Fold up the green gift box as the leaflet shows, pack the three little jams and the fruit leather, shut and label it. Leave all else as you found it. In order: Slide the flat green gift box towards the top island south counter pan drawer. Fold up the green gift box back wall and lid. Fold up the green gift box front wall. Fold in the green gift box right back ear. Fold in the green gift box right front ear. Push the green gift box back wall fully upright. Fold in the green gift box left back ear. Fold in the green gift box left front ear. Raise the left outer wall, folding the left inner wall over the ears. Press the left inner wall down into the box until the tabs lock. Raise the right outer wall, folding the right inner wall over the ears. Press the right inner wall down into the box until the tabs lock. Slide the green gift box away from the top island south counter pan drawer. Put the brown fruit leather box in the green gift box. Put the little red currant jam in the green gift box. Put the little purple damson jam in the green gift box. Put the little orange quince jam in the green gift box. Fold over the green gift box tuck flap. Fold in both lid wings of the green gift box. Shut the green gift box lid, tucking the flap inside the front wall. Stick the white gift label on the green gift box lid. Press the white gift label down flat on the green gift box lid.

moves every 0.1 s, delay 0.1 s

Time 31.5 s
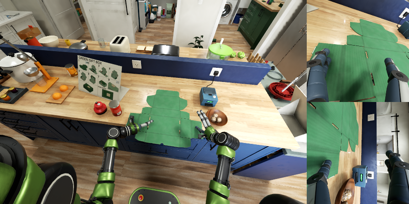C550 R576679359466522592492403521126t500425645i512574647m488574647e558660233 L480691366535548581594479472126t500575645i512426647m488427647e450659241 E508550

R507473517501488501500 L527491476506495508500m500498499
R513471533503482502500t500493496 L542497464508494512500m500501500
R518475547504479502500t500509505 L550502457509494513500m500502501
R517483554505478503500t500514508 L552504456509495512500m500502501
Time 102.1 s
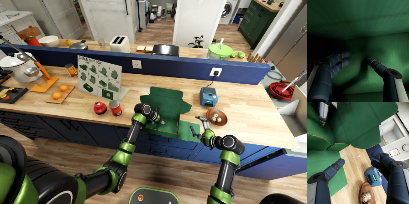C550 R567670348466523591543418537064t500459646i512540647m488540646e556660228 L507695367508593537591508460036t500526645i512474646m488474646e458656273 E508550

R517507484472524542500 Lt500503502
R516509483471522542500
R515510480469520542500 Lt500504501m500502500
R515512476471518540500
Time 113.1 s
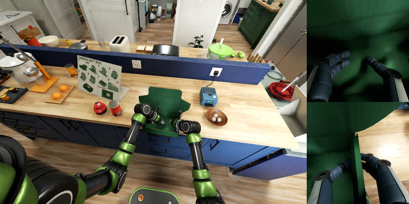C550 R545694365521578559597489480010t500480643i512507645m488506645e558659244 L507695367509593537592507460036t500527645i512474646m488474646e458656273 E508550

Rt500489502i500505501m500505501 Lm500499501
Rt500489502i500506501m500506501
Rt500492501i500505500m500505500
Rt500493500i500512500m500512500
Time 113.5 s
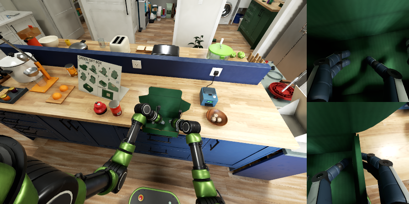C550 R545694365520578559597489480026t500469645i512512647m488511646e558659244 L507695367509593537592507460036t500527645i512474646m488475646e458656273 E508550

Rt500498500i500514500m500515500
Rt500502500
Rt500505501 Lm500497501
Rt500506501
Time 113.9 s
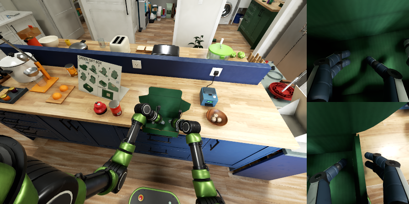C550 R545694365520578559597489480042t500466645i512525647m488525646e558659244 L507695367509593537592507460036t500527645i512474646m488475646e458656273 E508550

Rt500505500
hold
R499500500498500499500
R497501501495500498500
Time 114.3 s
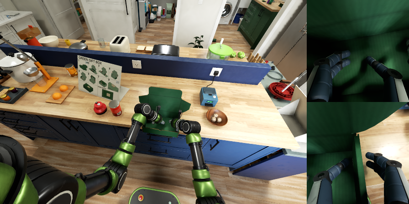C550 R545694365520578559597489480038t500472645i512527647m488527646e558659244 L507695367509593537592507460036t500527645i512474646m488475646e458656273 E508550

R495501501493501498500 Lt500503502
R494501502492501497500 Lm500496502
R494501502491501497500
R494501502491501497500
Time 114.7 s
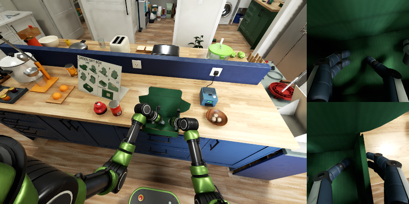C550 R544694365523582552597485481038t500472645i512527647m488527646e558659247 L507695367509593537592507460036t500527646i512474646m488474647e458656273 E508550

R495501502493501498500
Lt500504501
Lm500496501
hold
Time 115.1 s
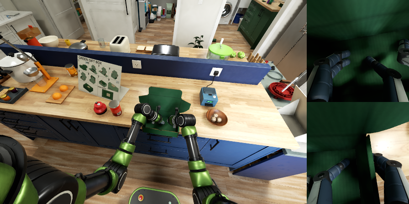C550 R542695366526585546596481481038t500472645i512527647m488527646e557658252 L507695367509593537592507460036t500527646i512474646m488474647e458656273 E508550

hold
R501500499t500505500i500495500m500496500
R502500499
R503499499t500505500i500495500
R504498499501500502500t500505500i500495500m500496500 Lt500504500
R505498499501500503500t500505500i500495500m500496500
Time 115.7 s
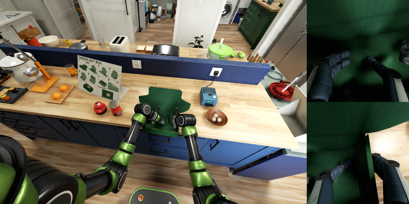C550 R543695366526585546596481481029t500476645i512522647m488523646e557658252 L507695367508593537592507460036t500527646i512474646m488474647e458656273 E508550

R505497498501500505500t500505500i500495500 Lm500495500
R504497499501500505500t500505500i500495500m500496500 Lm500495501
R504497499501500505500t500505500i500495500m500496501
R503498499501500504500t500502500i500495500 Lt500503501m500497501
